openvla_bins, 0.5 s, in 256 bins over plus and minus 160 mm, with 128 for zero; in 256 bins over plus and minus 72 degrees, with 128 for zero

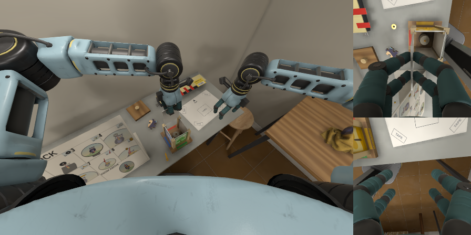R 219 -32 531, 0 50 87, 87 -43 25, 60, tips 19 -38 131, 19 38 131, -19 38 131, -19 -38 131. L -24 -38 495, -2 47 88, 52 76 -39, 0, tips 19 6 131, 19 -7 131, -19 -7 131, -19 7 130. Base. Head 0 60. Camera 670, 0 -50 -87

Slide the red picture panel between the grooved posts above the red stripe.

128 128 128 128 128 128 138 128 128 128 128 128 128 128 128 128 128 128 128 128 132 135 128 128 128 0 128 128 128 128 128 128 128 128 128 128 128 128 128 128 128 128 128
